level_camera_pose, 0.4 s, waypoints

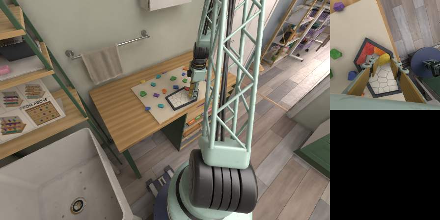R 204 720 743, 0 100 -1, 11 -1 -99, 47. Base. Camera 784, 0 77 63, 100 0 0
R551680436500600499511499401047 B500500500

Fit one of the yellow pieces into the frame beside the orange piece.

R551683436500600500511500401033
